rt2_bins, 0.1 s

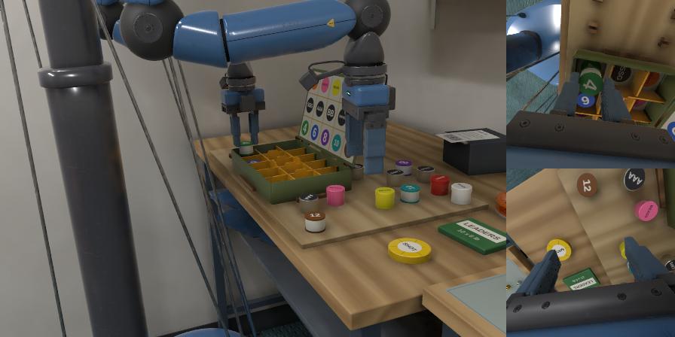R 315 -280 137, 0 0 -100, 22 97 0, 94. L 233 137 82, 0 0 -100, 100 1 0, 34. Base. Camera -80 -958 376, 27 91 -31, 95 -31 -6

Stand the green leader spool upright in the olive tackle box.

0 128 128 128 128 128 128 0 129 129 126 128 128 128 254 128 128 128
